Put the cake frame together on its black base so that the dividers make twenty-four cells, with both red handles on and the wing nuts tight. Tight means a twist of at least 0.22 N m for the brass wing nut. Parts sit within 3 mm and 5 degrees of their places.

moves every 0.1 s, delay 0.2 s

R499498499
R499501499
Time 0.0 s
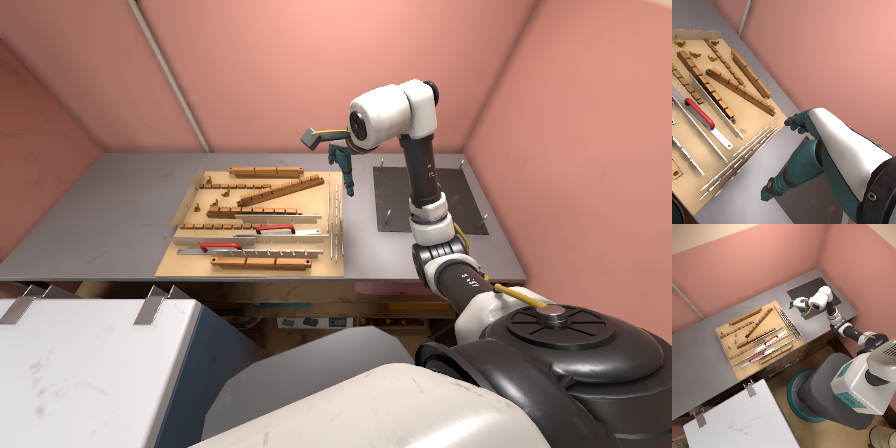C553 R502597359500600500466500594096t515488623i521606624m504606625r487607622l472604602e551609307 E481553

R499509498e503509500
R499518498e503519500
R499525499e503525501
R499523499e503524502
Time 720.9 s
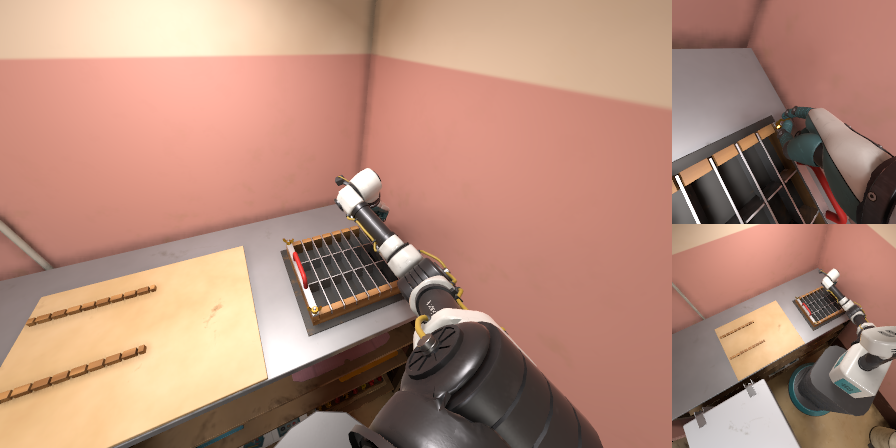C540 R530637413492599489559514579000t533578594i533614619m505540564r490537559l478538555e549604325 E455538

R495498488i496499501
R493498490i495495502
R491498493i496493503
R490498496i497492503
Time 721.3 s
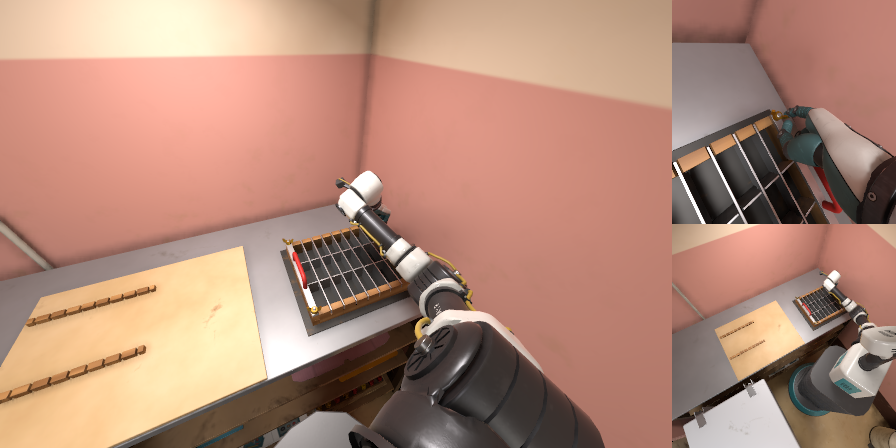C540 R529637409492599489560514579000t533578594i530617618m505540564r490537559l478538555e554605323 E455538

R488498498i499493503
R489498501i500496502
R489499504i501496502
R491499507i502494502
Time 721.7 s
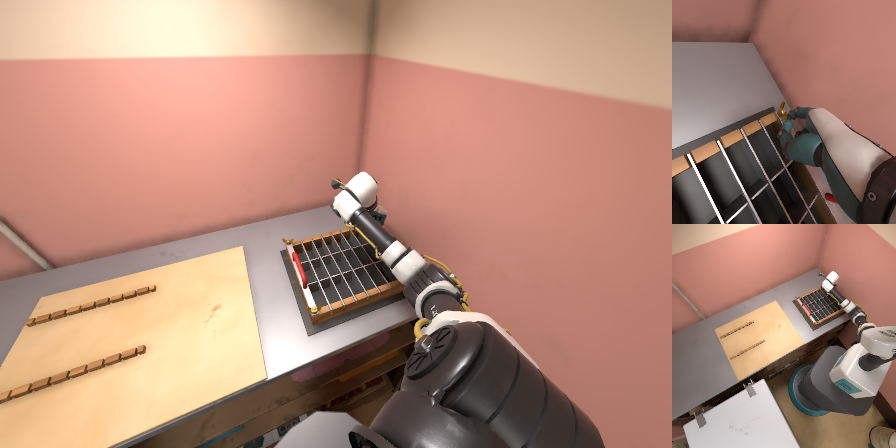C540 R526636407492599489560514579000t533578594i525613620m505540564r490537559l478538555e550607322 E455538

R491499509i505494503
R493499511i507495502
R495500512i509498501
R501501512i508500500
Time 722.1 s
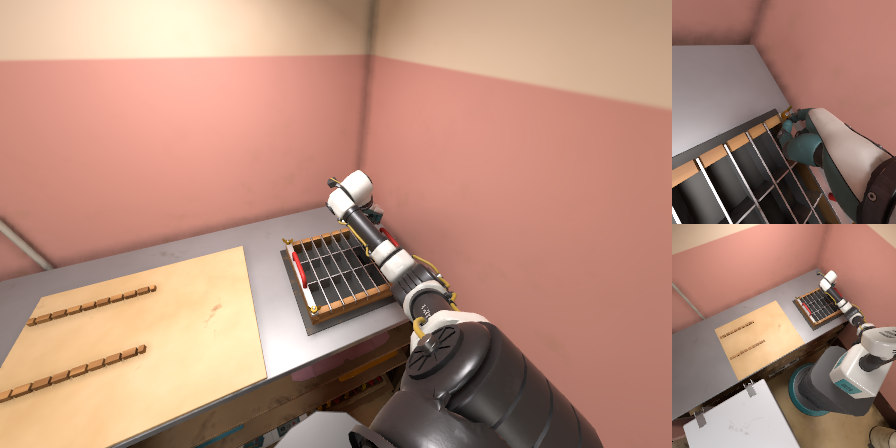C539 R524636410492599489562514578000t533578594i519608622m505540564r490537559l478538555e544607325 E455538

R505500510i507504499
R508499507i508506498
R510499505i506508497
R511498502i504509497
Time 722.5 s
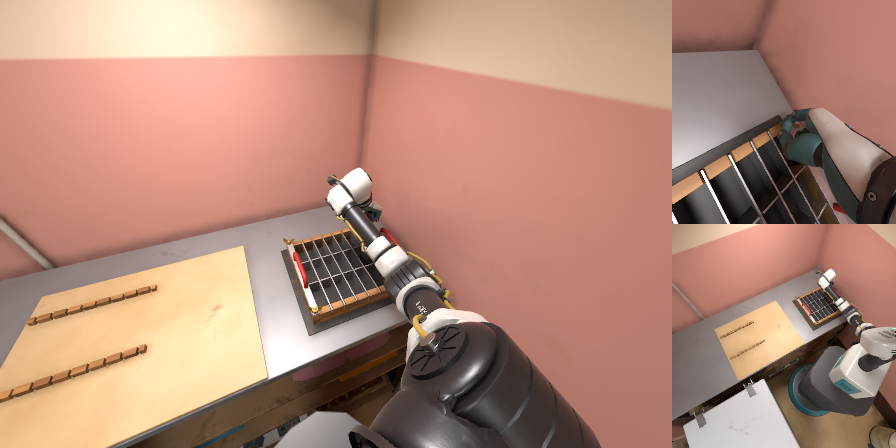C540 R524636414492599489560514578000t533578594i528601624m505540564r490537559l478538555e542606326 E455538

R512498499i504510496
R512498496i502510497
R512498494i499510497
R509498495i496510497
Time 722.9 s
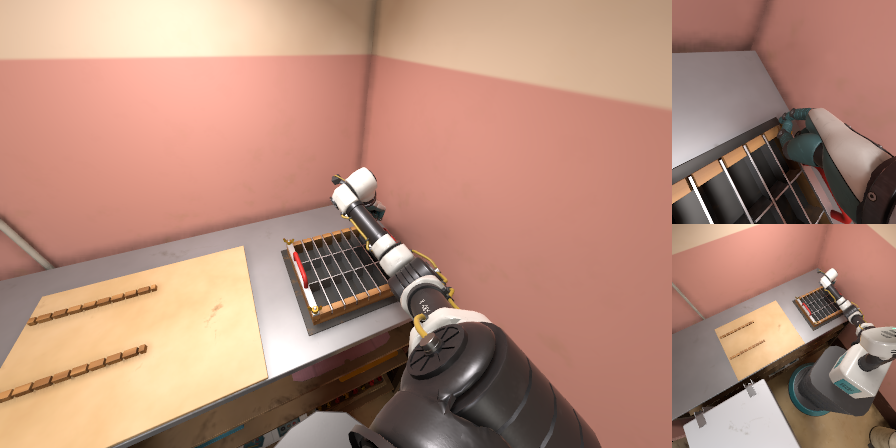C540 R527637415491599489559514579000t533578594i535602624m505540564r490537559l478538555e545605326 E455538

Ri494510497
R506498498i492509497
Ri490508497
Ri490508497
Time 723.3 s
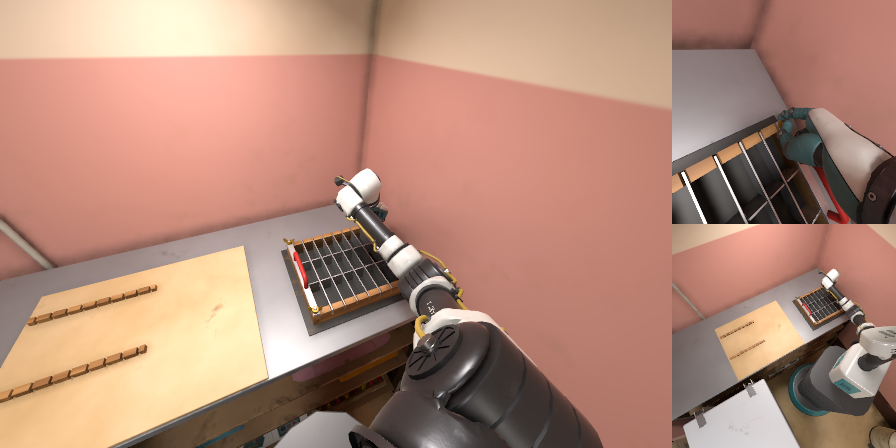C540 R529637413491599489558514580000t533578594i539607622m505540564r490537559l478538555e549605325 E455538

Ri489509496
R501498501i489508496
R491497504i490506497
R489493504i490506498
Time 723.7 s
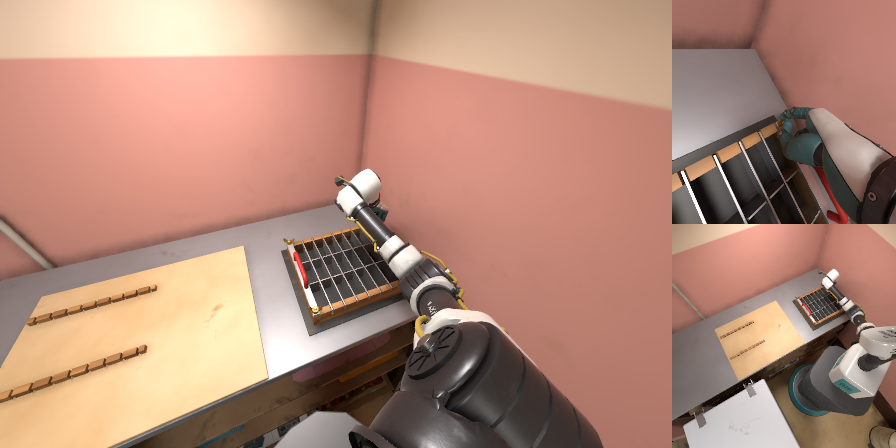C540 R529637413491599489558514580000t533578594i535611621m505540564r490537559l478538555e550605325 E455538

R493487501i491503499
R498482498i494500500
R501480496i495498501
R504478491i498498501
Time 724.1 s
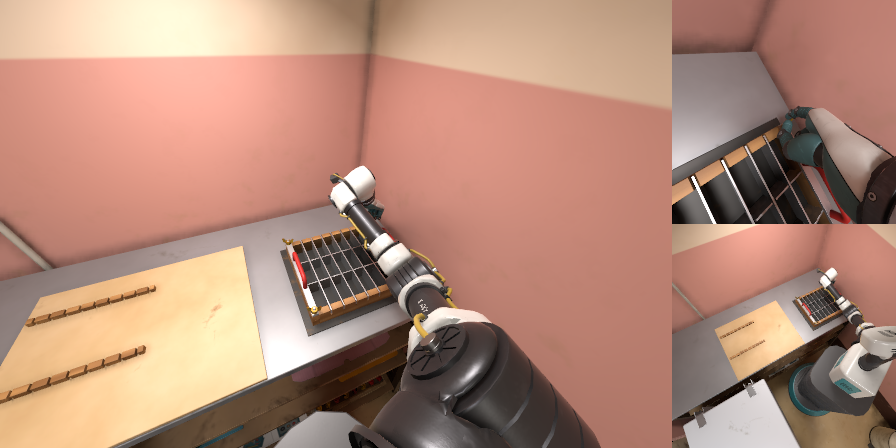C540 R525635414491599488559515579000t533578594i526616618m505540564r490537559l478538555e542605326 E455538

R505477486i504496502
R506477481i506496502
R507477479i506496502
R505482483
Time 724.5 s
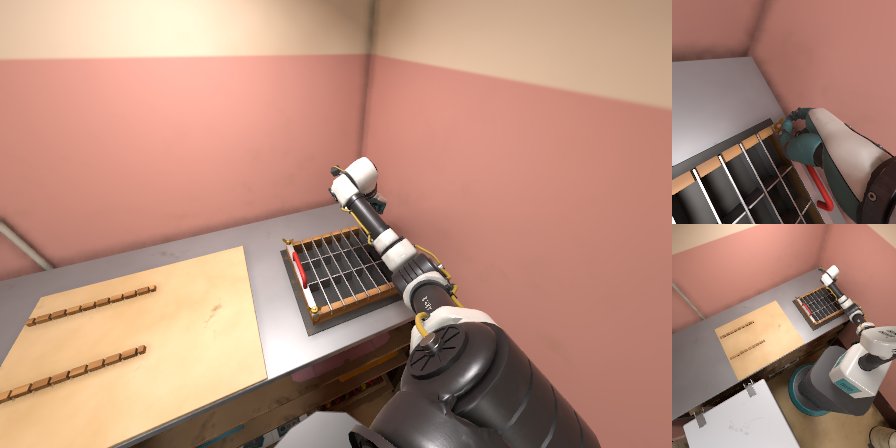C540 R526627412492599489560514579000t533578594i523614619m505540564r490537559l478538555e546603327 E455538

R502490491
R500497497
hold
hold
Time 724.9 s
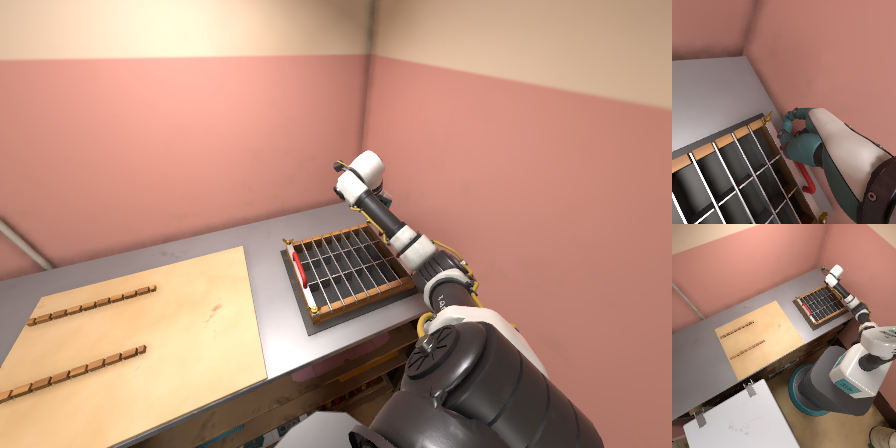C540 R528621406492599489560514579000t533578594i529610621m505540564r490537559l478538555e556599326 E455538

hold
Rt500492510i498499501m500500501
Rt496467527i493498502m500501504r500501501
Rt490438531i490497502m501501506r500500502l500500501
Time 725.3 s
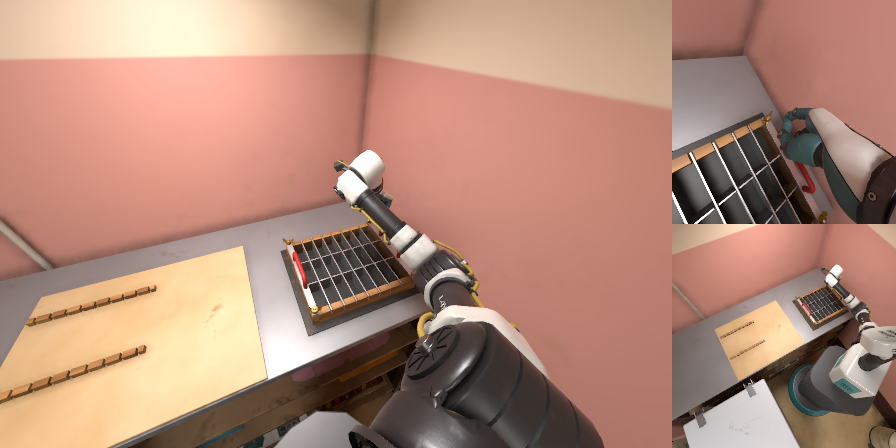C540 R528621406492599488560514579000t533578595i529610621m505540564r490537559l478538555e556599326 E455538

Rt486426518i491496502m501502508r500501504l501501503
Rt486442502i493497501m500502507r500501504l501500502
Rt491468495m500502504l501500502
hold
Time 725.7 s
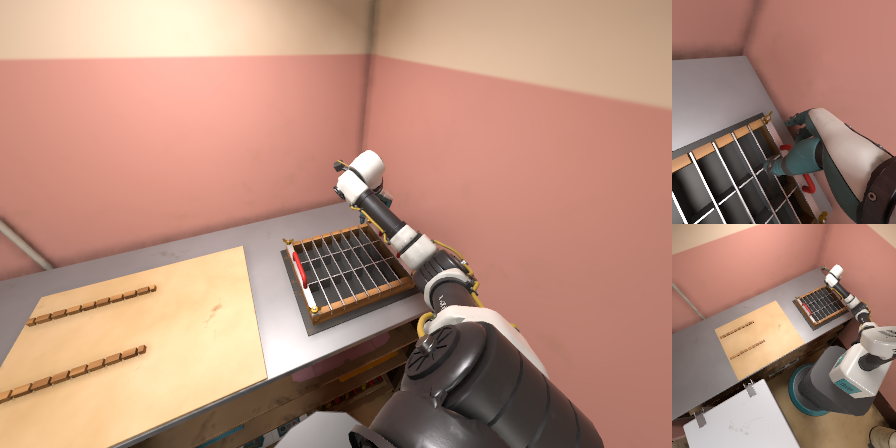C540 R528621406492599488560514579051t522509628i518606624m506542572r490538562l479538557e556599326 E455538

Rr500501501
Rr500501501l500501501
Rr500501501
Rr500501501
Rr500501501l500500501 B500498500
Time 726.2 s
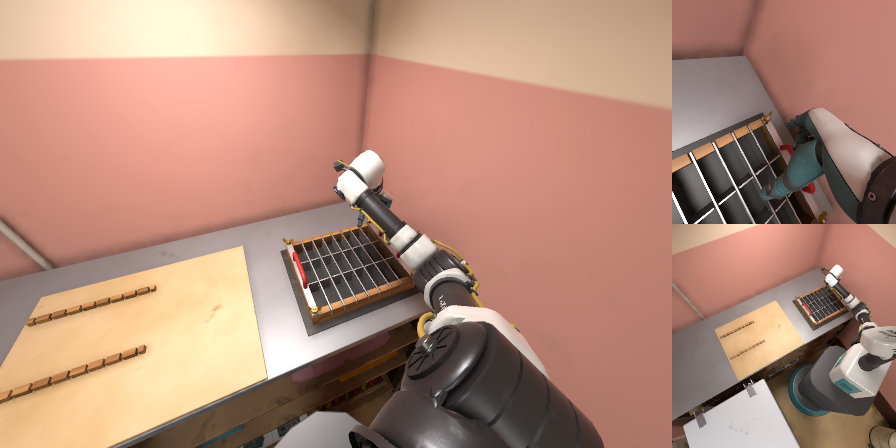C540 R528621406492599488560514579071t515488623i515604624m506543574r490539564l479539558e556599326 E455538

B498491500
Rr500500501 B496482499
B494475498
B494474498
B495479499
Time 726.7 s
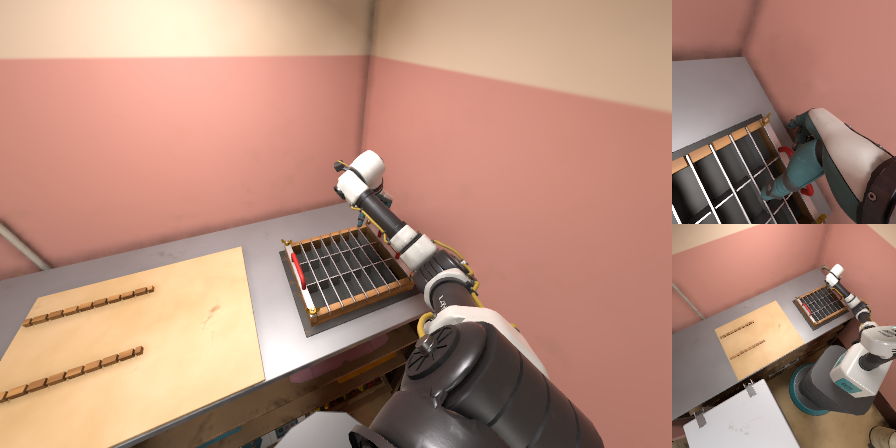C539 R529621407492599489560514579071t515488623i515604624m506543574r490540566l479539559e558599327 E455538

B497488499
R494495495
hold
hold
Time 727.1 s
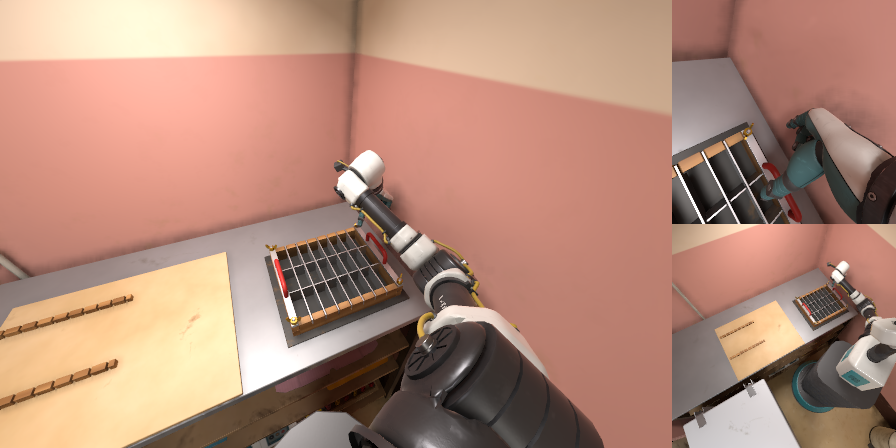C540 R527622405491599488560515579071t515488623i515604624m506543574r490540566l479539559e554599325 E454538

hold
hold
hold
hold
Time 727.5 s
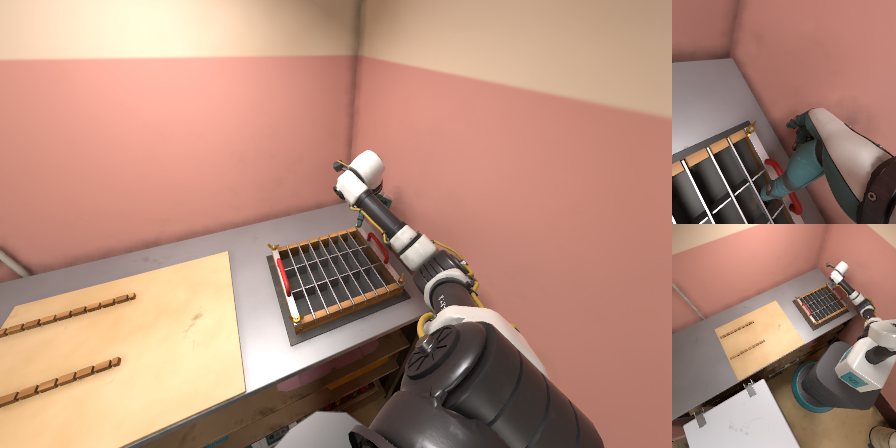C539 R528621406492599489560514579071t515488623i515604624m506543574r490540566l479539559e557599326 E455538

hold
hold
hold
hold
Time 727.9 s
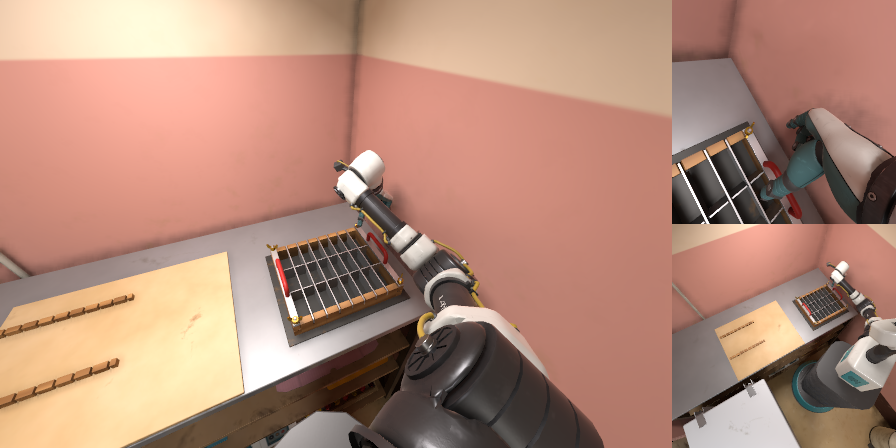C540 R528621406492599488560514579071t515488623i515604624m506543574r490540566l479539559e556599326 E455538

hold
R497498504502493499500t500504501i500498501
R494498508503485499500t500518502i500488501
R492498511504481498500
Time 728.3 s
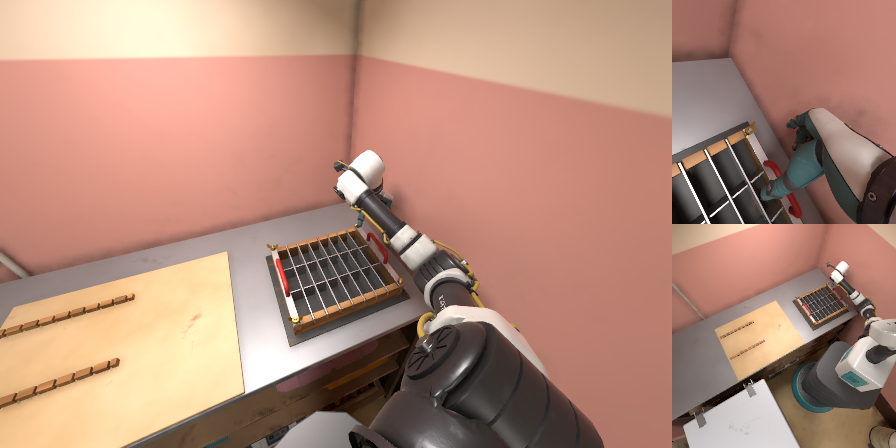C540 R528621406492599489559514579071t515488623i515604624m506543574r490540566l479539559e556599326 E455538

R492497511504481498500t500513500i500488500
R492498510504482499500t500511500i500489500
R492498511504482499500t500513500i500488500
R492498511504481499500t500513500i500489500
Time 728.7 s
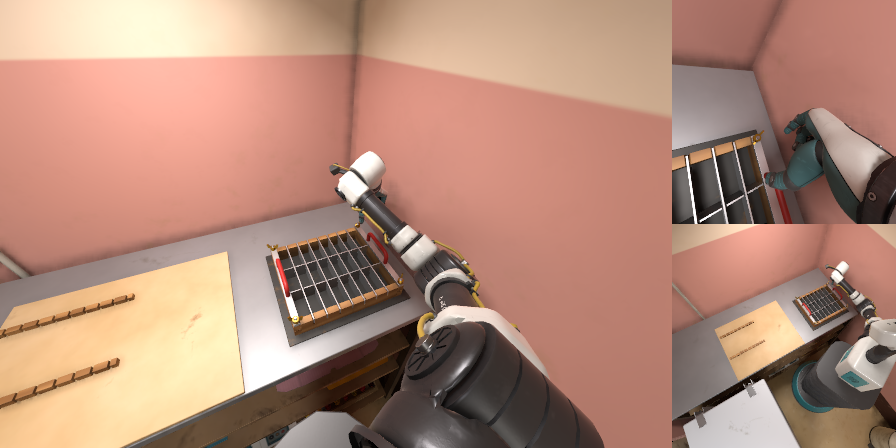C540 R525621411497600492537509592045t515507624i515589626m506543574r490540566l479539559e556599326 E455538

R492499510504481499500t500510500i500488500
R493502510504481500500t500500499i500497500
R494508510504483500500t500505499i500492499m500500498r500500498l500501498
R496517506503489500500t500499500i500498500m500501500r499500500l500501500
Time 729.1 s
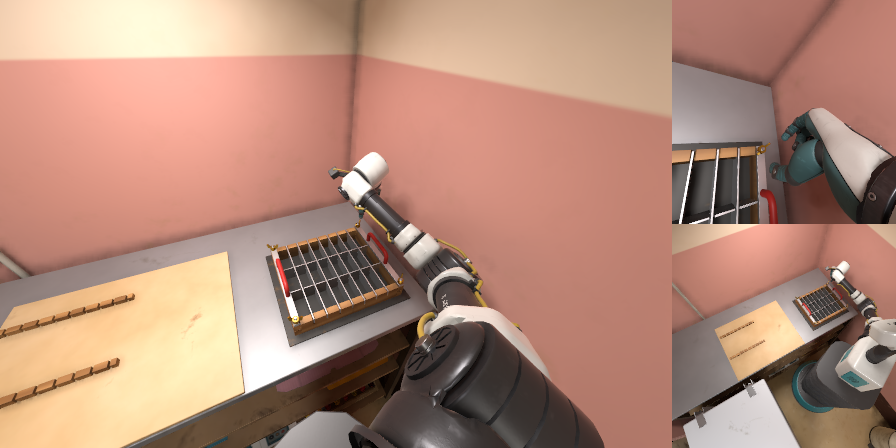C540 R522621416500600497511503599023t515521625i515574626m506543574r490540566l479539559e558598326 E455538

R497525502502495500500t500504500i500494499m500500499r499500500
R498518499t500501500i500499500m500500501r500500501
R499507499t500503500i500497500
R500498499t500499500i500501500l501499500
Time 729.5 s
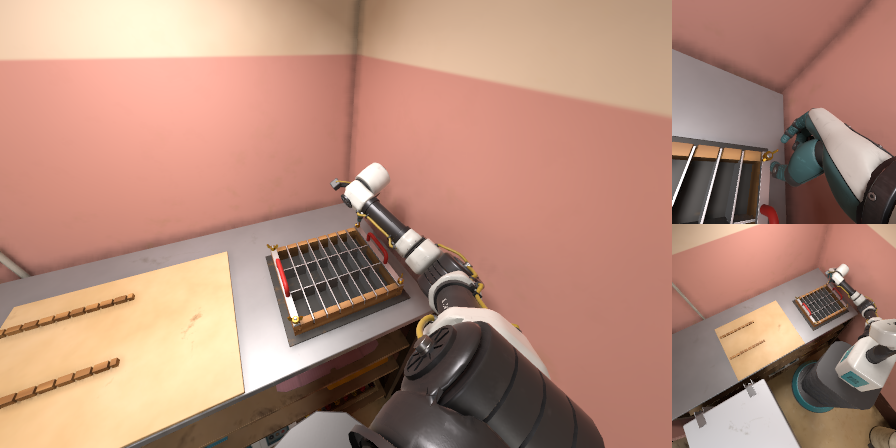C540 R521629419500600500497500600020t515522624i515569625m506544573r490540565l478540559e558600324 E455538

Rt500500501i500501500
hold
Rt500501500
Rt500502499
Rt500507498i500496499m500500499r500500499
Rt499500500i500501500m500500501r500501500
Rt500503500i500497500m500500499
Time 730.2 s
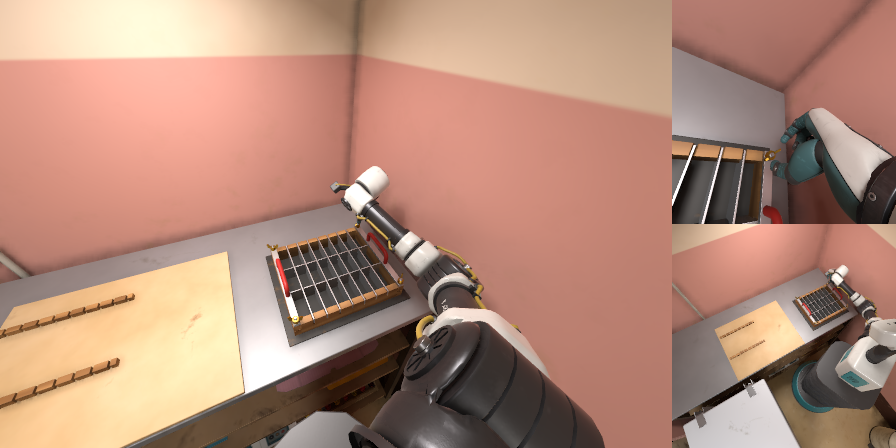C540 R521630419500600500498500600018t515524624i515570625m506544574r490540566l479539559e558601324 E455538

Rt501506499i501494499m500500497r500501498l500501498
Rt501510498i501490498r500500497l501500497
Rt499496501i499502501m500500502r500499501l500500501
Rt499493502m500500502r500500502l500500502
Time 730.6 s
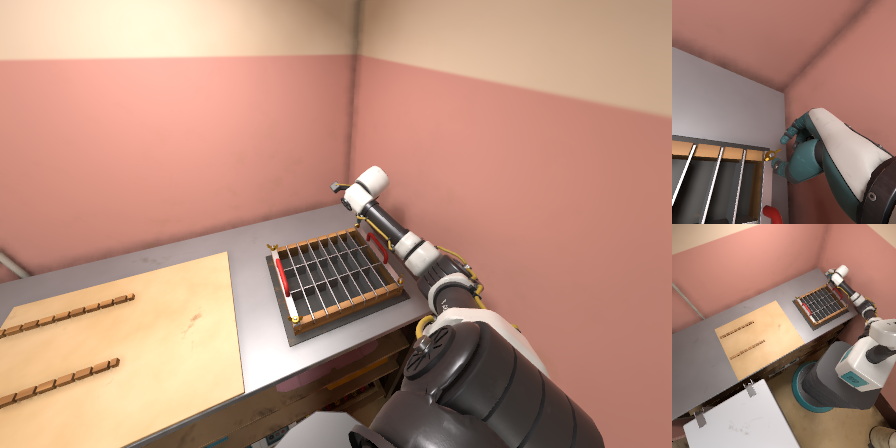C540 R521630419500600500498500600012t515528624i516566625m506544573r490541565l479539559e558601324 E455538

R500502499i499506501m500500502r500500502
R500508499t500497500m500500501
R500512498
R500512498
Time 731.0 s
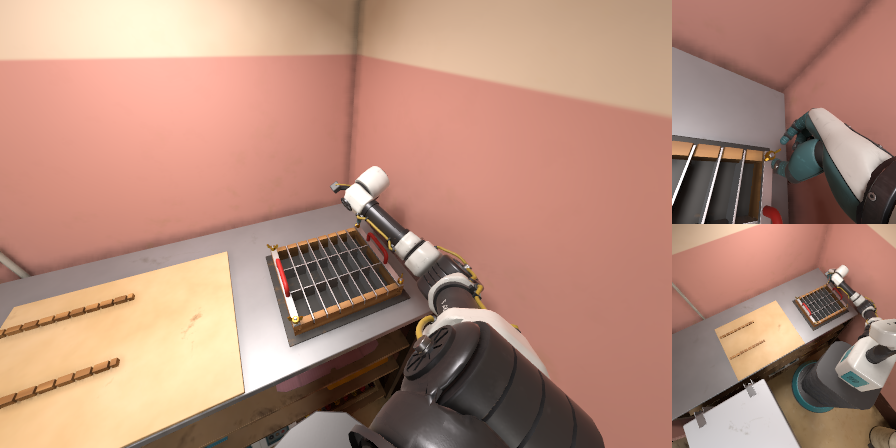C540 R521630419500600500498500600015t515526625i515568626m506543573r490540566l479539559e558601324 E455538

R500511498
R500510498
R500506499
hold
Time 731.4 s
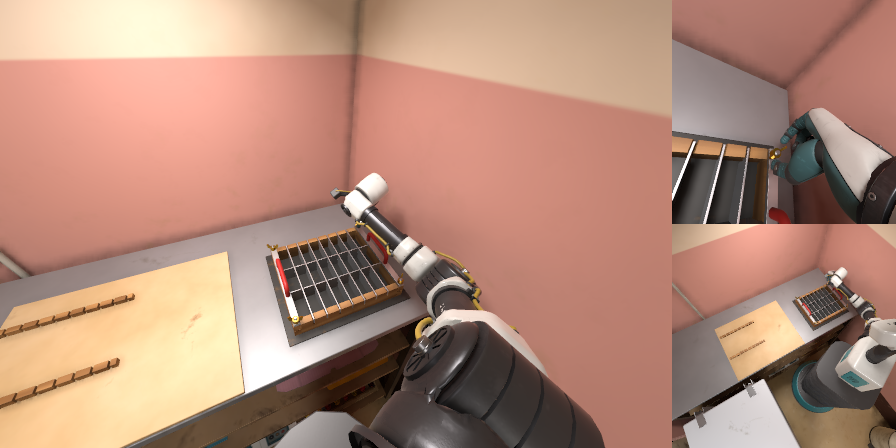C540 R521636419500600500498500600017t515525624i515569625m507543574r490540566l479539559e557603322 E455538

hold
hold
Rt500505500i500496500
hold
Rt500505500i500496500
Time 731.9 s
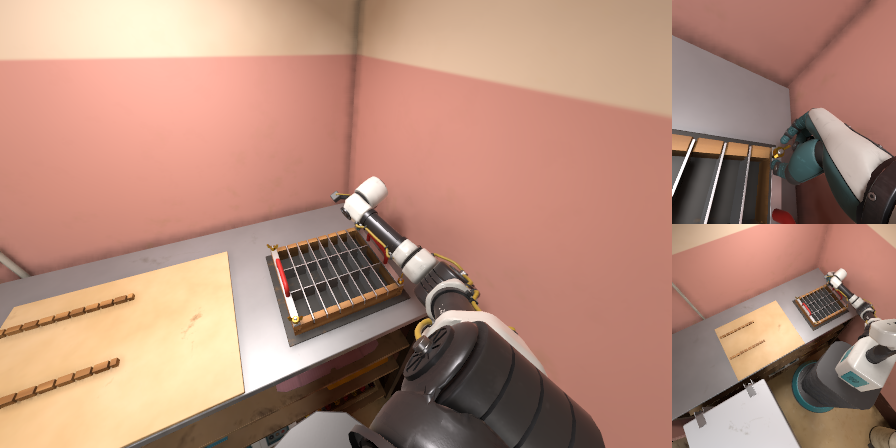C540 R521638419500600500498500600017t515525624i515568625m507543574r490540566l479539559e557604322 E455538

Rt500504500i500495500
Rt500504500
Rt500499500i500495500
Ri501495500
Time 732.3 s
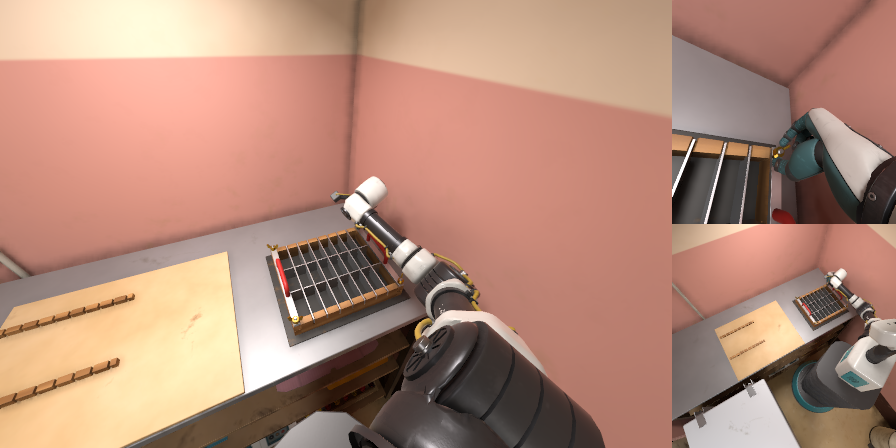C540 R521638419500600500498500600008t514530624i515563625m507543574r490540566l479539559e557604322 E455538

Rt501508498i501494498
R500499498t503521494i503483493m500500497r500500497l500500498
Rt503526491i504477490
R499498498500508500500t503518494i503483493m500500497r500500497l501500497
R499498499500523500500i503482493m500500497r500500497
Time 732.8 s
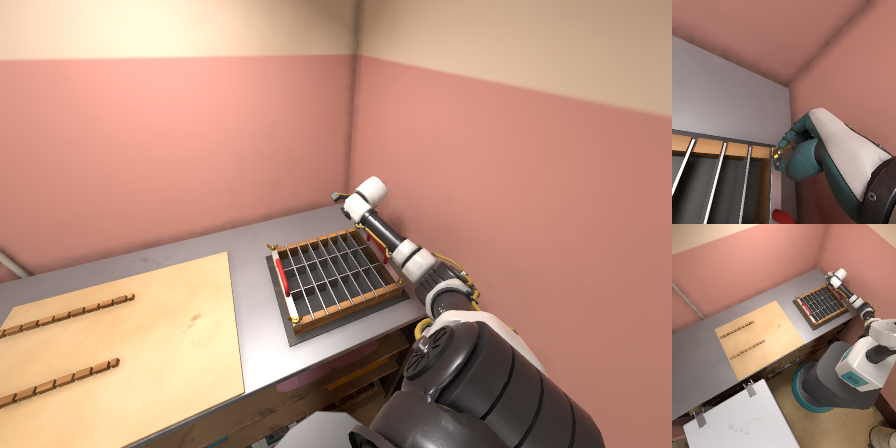C540 R521638419500600500498500600004t514533624i516559625m507544573r490540564l479539558e557604322 E455538

R499498499500535500500t502518493m500500497l501501498
R499498499500539500500t505522492i503479491m500500497r500500497l500500498
R500498498500539500500t508525490i503476488m500500497l500500498
R500498498500537500500t512528488i502474486m500500497r499500497l500500498
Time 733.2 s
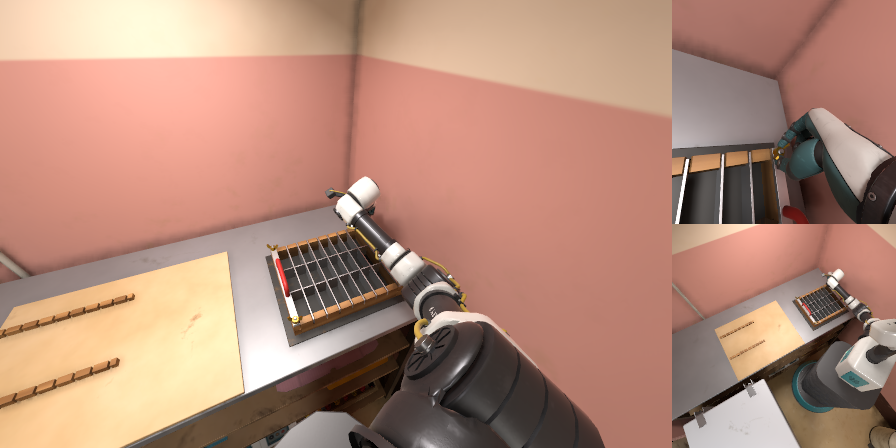C540 R521638419500600500524500597003t511533624i517559625m507544569r491540561l479540556e548608322 E455538

R499498498500534499500t514530487i502471484m500500497l500501498
R500498498499532499500t515530486i504472485m500500497r500501498l500501498
R500498497499529499500t517532485i505470484m500501498
R500497497500525499500m500501498r500501499l500501499
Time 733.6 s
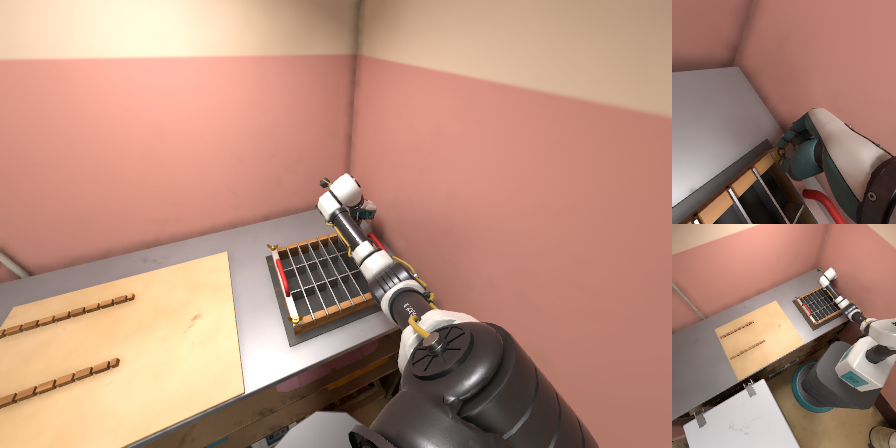C540 R521638419499600500569500573001t507535623i518558625m507544565r490540558l479540553e531608325 E455538

R500497496500521500500
R500497496499518500500t519532485r499501499l500501499
R500497496499514500500
R500497496499510500500t521532485i505470484r500502499
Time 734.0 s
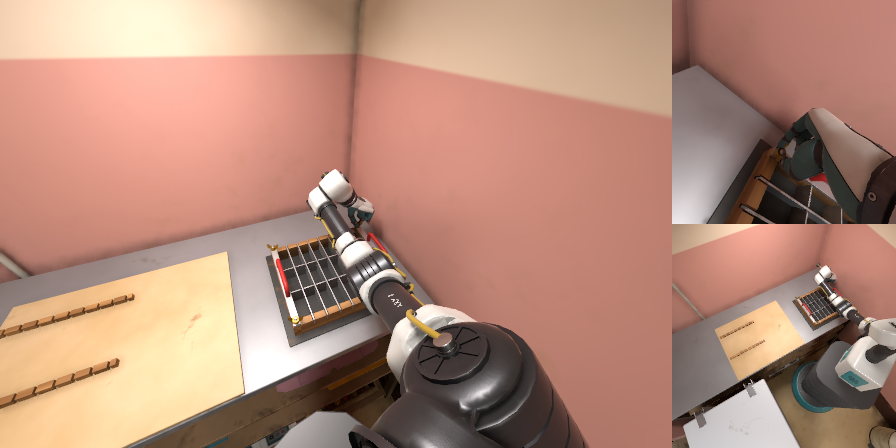C540 R521638419500600501589500545000t505536622i517558625m507545563r490541557l478541552e519602329 E455538

R500497496499506500500
hold
Rt523532485
hold
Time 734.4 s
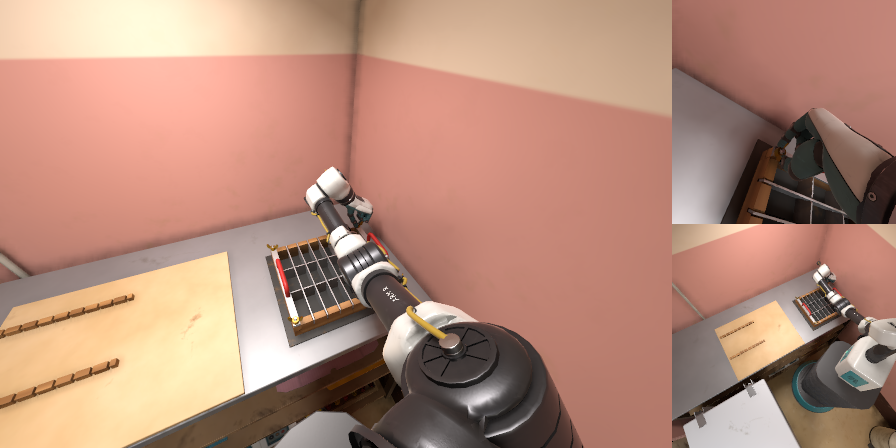C540 R521638419500600501595500533000t506536622i518558625m507545563r490543556l478542551e515599331 E455538

hold
R500498497499487500500
R500498497499472500500
R500498497500470500500t515520493i502481492
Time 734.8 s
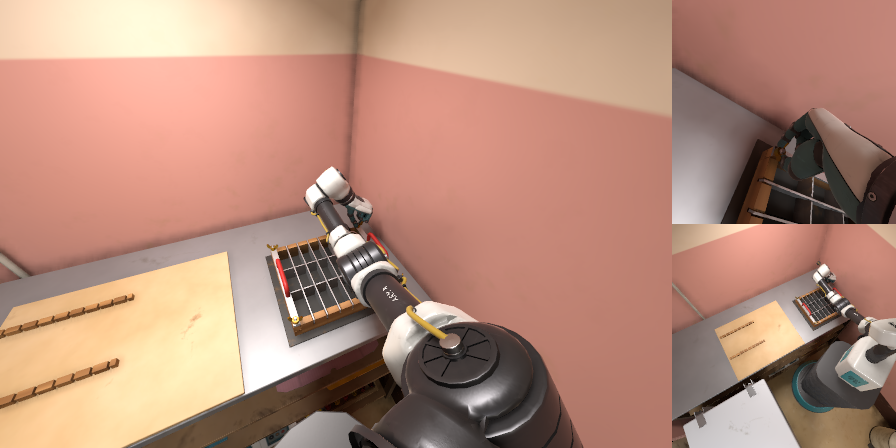C540 R521638419500600501595500532000t506537622i518558625m507545563r490543556l478542551e515599331 E455538

R500498498500483500500t499504499i500496499
R499498499500494500500t494500499i500501500
Rt494498499i500502500
Rt498492499i500506499m500500502r500499501l500499501
